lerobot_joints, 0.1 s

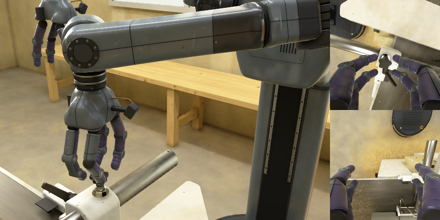R joints -9 125 3 97 -56 80 97, 545 -427 1147, 0 0 -100, 0 100 0, 151, tips 22 -87 176, 22 87 176, -22 87 176, -22 -87 176. L joints 97 -3 -106 42 -73 85 59, 697 -135 1013, -1 0 -100, 96 27 -1, 37, tips 22 28 175, 22 -28 175, -22 -28 175, -22 28 175. Torso joints 664. Camera 1094 342 1401, -73 -56 -39, -61 79 0
{"right_j1.pos": -8.9, "right_j2.pos": 125.0, "right_j3.pos": 3.0, "right_j4.pos": 96.8, "right_j5.pos": -56.0, "right_j6.pos": 79.7, "right_j7.pos": 97.5, "right_grip.pos": 100, "right_thumb_x.pos": 22.1, "right_thumb_y.pos": -87.4, "right_thumb_z.pos": 176.0, "right_index_x.pos": 22.1, "right_index_y.pos": 87.2, "right_index_z.pos": 176.1, "right_middle_x.pos": -22.1, "right_middle_y.pos": 87.2, "right_middle_z.pos": 176.1, "right_ring_x.pos": -22.1, "right_ring_y.pos": -87.2, "right_ring_z.pos": 176.1, "left_j1.pos": 97.2, "left_j2.pos": -3.3, "left_j3.pos": -106.0, "left_j4.pos": 42.1, "left_j5.pos": -72.7, "left_j6.pos": 84.8, "left_j7.pos": 59.4, "left_grip.pos": 25, "left_thumb_x.pos": 22.1, "left_thumb_y.pos": 28.3, "left_thumb_z.pos": 175.5, "left_index_x.pos": 22.1, "left_index_y.pos": -28.0, "left_index_z.pos": 175.3, "left_middle_x.pos": -22.1, "left_middle_y.pos": -28.0, "left_middle_z.pos": 175.3, "left_ring_x.pos": -22.1, "left_ring_y.pos": 28.0, "left_ring_z.pos": 175.3, "t1.pos": 664.0}

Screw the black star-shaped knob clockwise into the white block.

{"right_j1.pos": -8.9, "right_j2.pos": 125.0, "right_j3.pos": 2.9, "right_j4.pos": 96.8, "right_j5.pos": -56.1, "right_j6.pos": 79.7, "right_j7.pos": 97.5, "right_grip.pos": 100, "right_thumb_x.pos": 22.1, "right_thumb_y.pos": -87.4, "right_thumb_z.pos": 176.0, "right_index_x.pos": 22.1, "right_index_y.pos": 87.2, "right_index_z.pos": 176.1, "right_middle_x.pos": -22.1, "right_middle_y.pos": 87.2, "right_middle_z.pos": 176.1, "right_ring_x.pos": -22.1, "right_ring_y.pos": -87.2, "right_ring_z.pos": 176.1, "left_j1.pos": 96.0, "left_j2.pos": -3.3, "left_j3.pos": -106.5, "left_j4.pos": 42.1, "left_j5.pos": -73.3, "left_j6.pos": 83.4, "left_j7.pos": 59.5, "left_grip.pos": 17, "left_thumb_x.pos": 22.1, "left_thumb_y.pos": 20.3, "left_thumb_z.pos": 173.5, "left_index_x.pos": 22.1, "left_index_y.pos": -16.0, "left_index_z.pos": 172.3, "left_middle_x.pos": -22.1, "left_middle_y.pos": -16.0, "left_middle_z.pos": 172.3, "left_ring_x.pos": -22.1, "left_ring_y.pos": 16.0, "left_ring_z.pos": 172.3, "t1.pos": 664.1}
